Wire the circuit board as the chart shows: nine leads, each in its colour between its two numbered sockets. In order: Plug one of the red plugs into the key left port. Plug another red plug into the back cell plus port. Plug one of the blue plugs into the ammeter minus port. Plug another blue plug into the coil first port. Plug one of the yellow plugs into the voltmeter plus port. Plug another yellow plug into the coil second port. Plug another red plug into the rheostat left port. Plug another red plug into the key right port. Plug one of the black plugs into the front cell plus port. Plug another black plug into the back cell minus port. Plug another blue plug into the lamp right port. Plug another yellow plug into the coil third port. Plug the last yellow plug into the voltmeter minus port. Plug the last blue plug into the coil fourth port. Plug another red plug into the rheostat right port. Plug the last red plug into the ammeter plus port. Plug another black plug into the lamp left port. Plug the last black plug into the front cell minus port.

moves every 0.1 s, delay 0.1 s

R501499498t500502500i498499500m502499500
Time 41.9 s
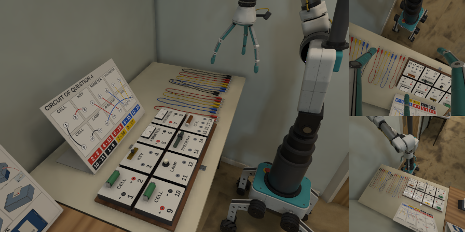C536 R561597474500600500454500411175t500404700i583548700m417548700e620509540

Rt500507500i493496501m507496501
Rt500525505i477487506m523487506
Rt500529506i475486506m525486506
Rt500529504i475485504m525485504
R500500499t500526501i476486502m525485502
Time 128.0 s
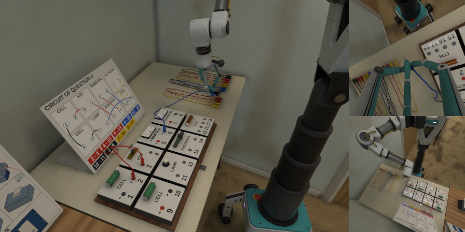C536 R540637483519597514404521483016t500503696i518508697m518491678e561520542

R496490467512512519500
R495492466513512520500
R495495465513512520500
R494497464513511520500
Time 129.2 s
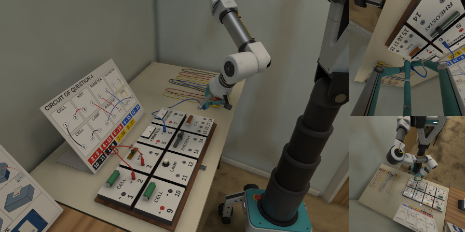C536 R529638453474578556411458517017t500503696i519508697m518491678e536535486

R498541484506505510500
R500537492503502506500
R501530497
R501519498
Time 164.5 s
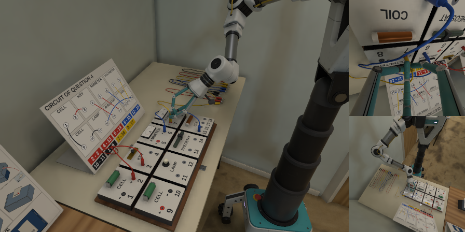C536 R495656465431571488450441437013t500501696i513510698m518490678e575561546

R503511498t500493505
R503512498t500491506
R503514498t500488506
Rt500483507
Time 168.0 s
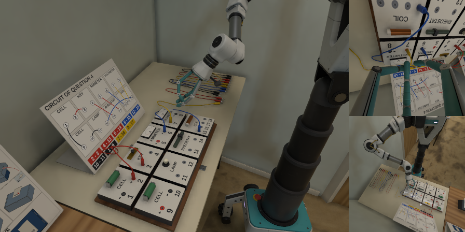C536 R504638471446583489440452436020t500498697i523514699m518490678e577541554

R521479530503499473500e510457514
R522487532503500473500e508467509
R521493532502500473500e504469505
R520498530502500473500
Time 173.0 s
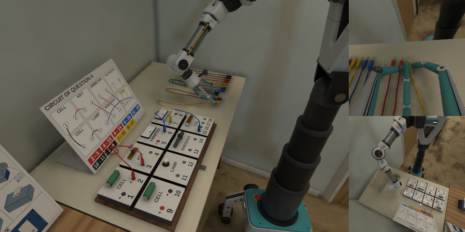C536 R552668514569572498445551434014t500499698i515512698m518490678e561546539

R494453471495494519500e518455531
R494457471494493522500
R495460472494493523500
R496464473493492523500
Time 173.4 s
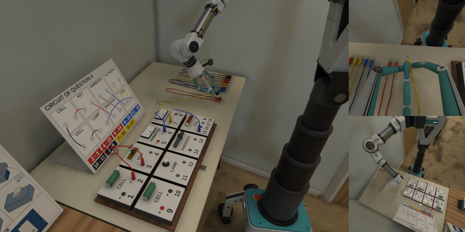C536 R548655506553585499441536428014t500499698i515512698m518490678e568532549

R497467474493492523500
R497470474493492524500
R497472474493492524500
R496474472493492524500e536500523
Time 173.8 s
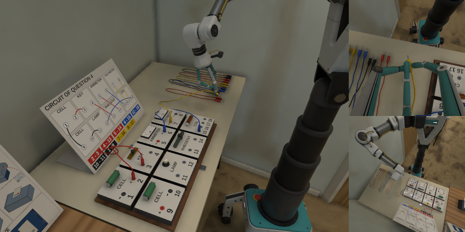C536 R545645498530595497441516421014t500499698i515512698m518490678e578526557

R495476472493492524500e537507522
R495479472493493524500
R495481471493493524500
R494484470493493524500
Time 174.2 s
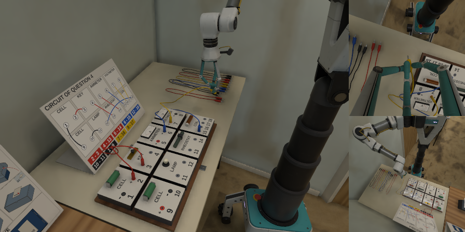C536 R541639489504600491447495416014t500499698i515512698m518490678e588528563

R494487468493492524500
R493490467494492524500
R493494467494492524500
R492497465493492524500
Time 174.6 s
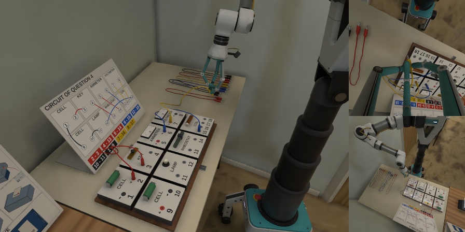C536 R537635479480597484458477412014t500499698i515512698m518490678e594533565

R492500464493492524500
R491504463493492525500
R490509462493492525500e507536496
R490520464493492525500e506541493
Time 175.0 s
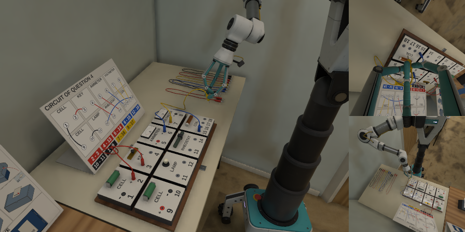C536 R532635468457587475473462411014t500499698i515512698m518490678e595543564

R493530467493492524500e508545491
R497539476495494518500e509543490
R500542484496495512500e510537490
R500538492498497507500e507526492
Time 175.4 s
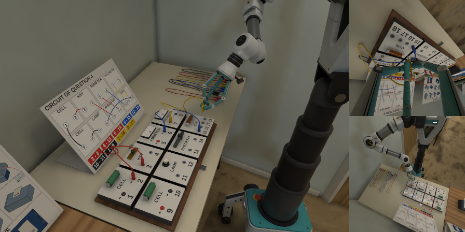C536 R528643458441573467490452413014t500499698i515512698m518490678e596557560

R500531495
R500519498
hold
hold
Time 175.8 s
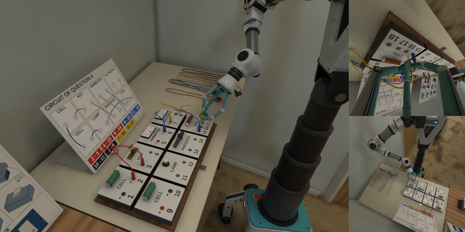C536 R528653456438570465494451413014t500499698i515512698m518490678e597562558

hold
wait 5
R500500499
R500501499501500500500
R500502499
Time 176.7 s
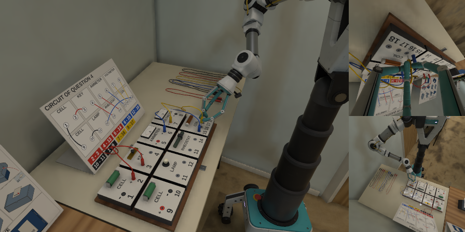C536 R528653457438570464494451413014t500499698i515512698m518490678e597562558

R501502500
R501502500
R501503499
R501503499
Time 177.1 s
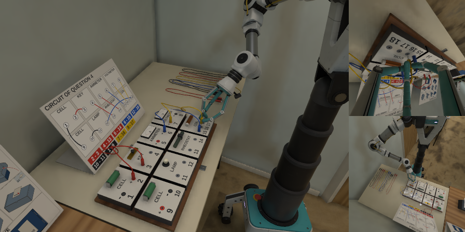C536 R528654457438571465494451413014t500499698i515512698m518490678e597563558

R501504498
R501503499
R501504499
R501506500
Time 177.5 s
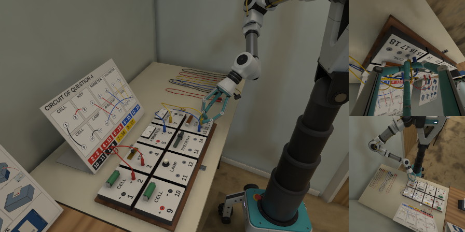C536 R528656457438571465494451413014t500499698i515512698m518490678e597564558

R501508500
R501508500
R501507500
hold
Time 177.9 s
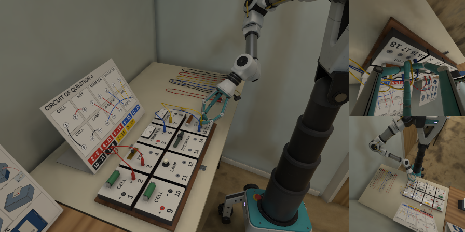C536 R528658457438570465494451413015t500501697i514514698m518490678e597565557

hold
hold
hold
Rt500496501i506503500
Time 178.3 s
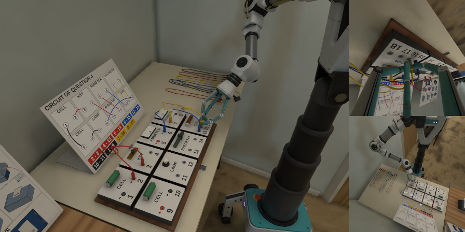C536 R528658457438570465494451413015t500501697i513514698m518490678e597565557

Rt500493502i509505500
Rt500491502i509505499
R501499498501500500500t500497501i505502500
Rt500503499i500496501
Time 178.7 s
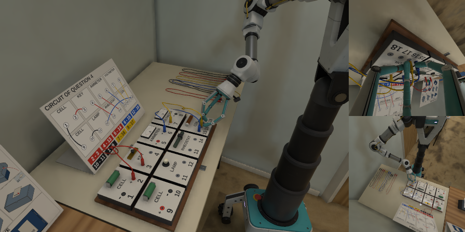C536 R528659457438571465494451413025t500493699i523519697m518490678e597565557

Rt500505499i498494502
Ri498495502
Ri499497501
hold
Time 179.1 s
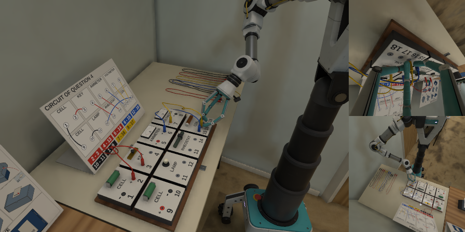C536 R528659457438571466494452412018t500498698i521513699m518490678e597565557

Rt500501500
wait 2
R499496500497500498500
R498493500494500496500t500501499
R497489500492500494500
R497488499491500494500
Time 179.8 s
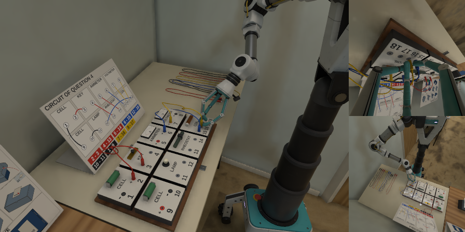C536 R528658457441571462492448415018t500499697i521513699m518490678e598563558

R498489498491500494500
R499492497492500494500t500499500
R500495498494500495500
hold
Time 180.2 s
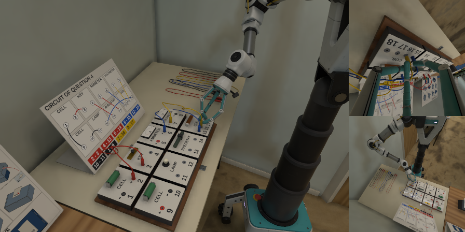C536 R527655456445571456488441420018t500498697i521513699m518490678e599560560

hold
hold
hold
Ri488493496
hold
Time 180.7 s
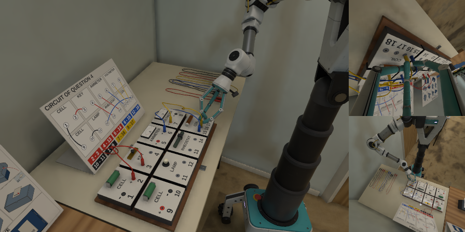C536 R527655456446571455488440421018t500498697i521512699m518490678e599560560

Ri489493496
Ri489493495
Rt500502501
Rt500503501i490493496
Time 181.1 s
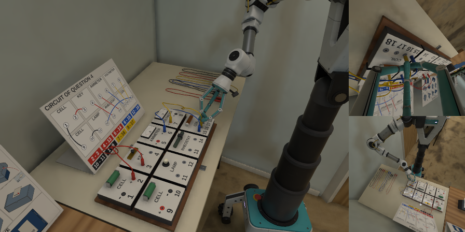C536 R527655456446571455488440421012t500497697i512507696m518490678e599560560

Rt500504501
hold
Rt500504498
hold
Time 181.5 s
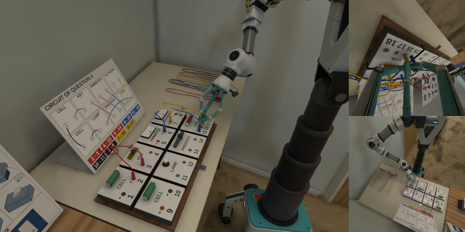C536 R527655456446571455488440421011t500499699i512507696m518490678e599560560

hold
hold
R501499498t500499499
hold
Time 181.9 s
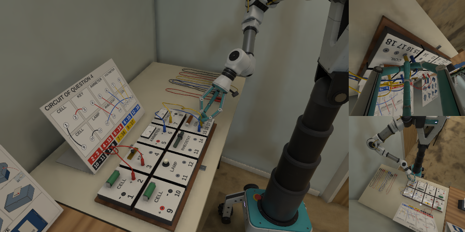C536 R527655456446571455488440421011t500499698i512507696m518490678e599560560

R502501497t500499498
R502503498
R502505498t500502499
R502506499t500503500
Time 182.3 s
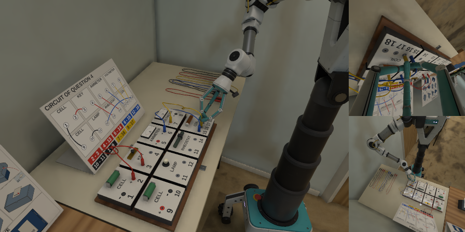C536 R527655456446571455488440421011t500498696i511507696m518490678e599560560

R503507499
R503507499
R503508499
R503509499t500497502
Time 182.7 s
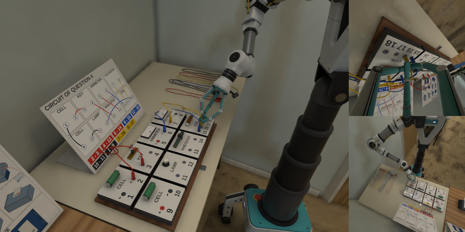C536 R527656456446571455488440421012t500501696i512509696m518490678e599561560

R503509499t500494504
R503510500t500491506e501503499
R503511499t500489506e500503499
R503510499t500486506
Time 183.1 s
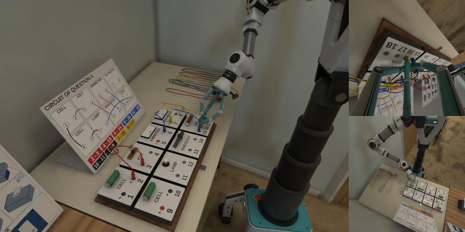C536 R527657456445570455488440421012t500502697i512510697m518490678e599562560

Rt500483506
hold
R503507498
R502504498
R501500497
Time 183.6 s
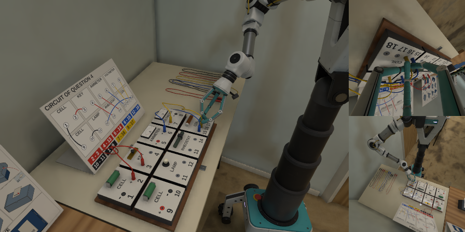C536 R527657456445570454489440421012t500501697i512509697m518490678e599561560

R501498498
R501499498
Rt500501498
Rt500504496
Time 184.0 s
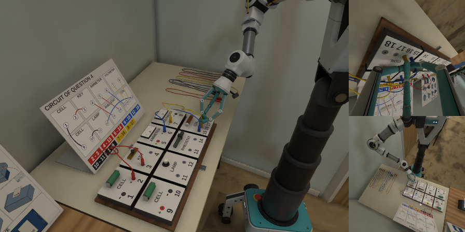C536 R528656456446571454488440421012t500496699i512505696m518490678e598561560

Rt500506495
Rt500506496
Rt500507497
Rt500507499i514508500
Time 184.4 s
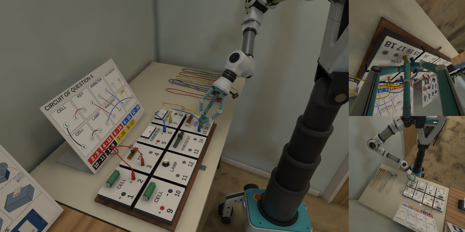C536 R527657456446571455488440421011t500498696i512507696m518490678e598561560

Rt500507500i512506498
Rt500505502i512505498
R501498498t500502502i507504500
Rt500499501i501501501
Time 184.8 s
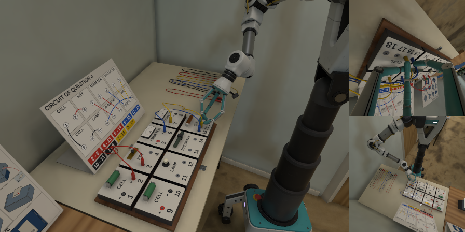C536 R528657456446571455488440421020t500502698i524513694m518490678e598561560

Rt500495500i499500502
Rt500493498i497499501
Rt500492497
Rt500493498
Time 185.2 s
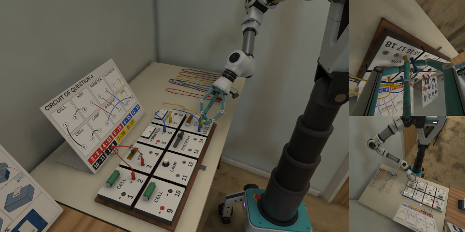C536 R527657456446571455488440421021t500497697i524514696m518490678e598561560

Rt500497500
Rt500503501
Rt500506501
Rt500507501
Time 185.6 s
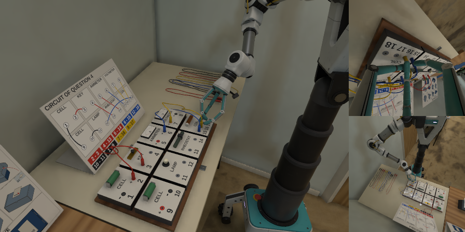C536 R528657456446571455488440421023t500494697i523513696m518490678e598561560

Rt500509501
R502498499t500508502
R506493503
R511484507t500502499
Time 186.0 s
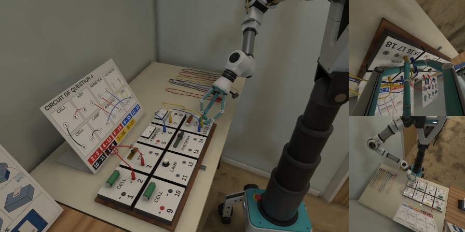C536 R528657456446571455488440421020t500502700i523513696m518490678e599560560

R513469511500501498500t500498496
R512456515501503494500t500492497
R503448520501506489500t500496499i500500502
R493447524502508483500i500500503
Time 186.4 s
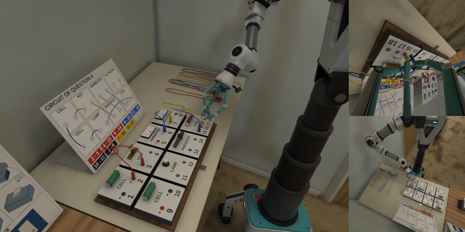C536 R531647460448573456485441421021t500498697i523513696m518490678e602551565

R482457529503510479500
R475469533503510477500e489453505
R472482534503510476500t500500501e483462499
R471489534503510476500e479469495
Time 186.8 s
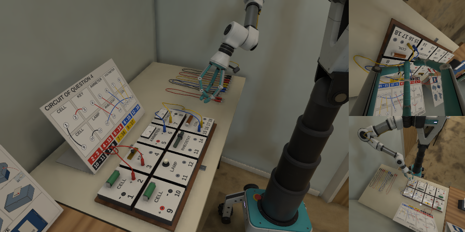C536 R526635471460584462464448422020t500498697i523513699m518490678e599536567

R472493535503510476500e474468492
R475495535503511476500e473471490
R484496536503511476500e477473491
R496497535503511476500e483479493
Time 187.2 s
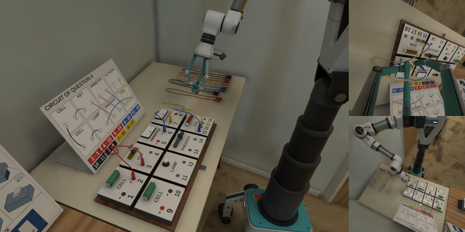C536 R518634483479592468444462426020t500498698i523513699m518490678e591526564

R511497531503511476500
R523497525503511477500
R531499519503511477500
R534502516503510477500
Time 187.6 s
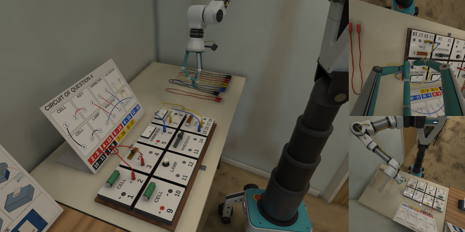C536 R522634493499596471428480433020t500498698i523513699m518490678e589522563

R533506517503510476500
R531511519503510476500
R527517523503511476500e486505493
R523521527503511477500e484507491
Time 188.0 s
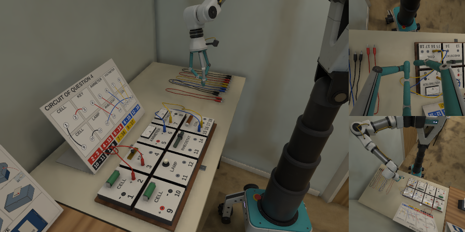C536 R534636499521594473419501442020t500498698i523513699m518490678e586523562

R518526530503510477500
R514529533503510477500
R511533535503510477500
R508535537503510477500
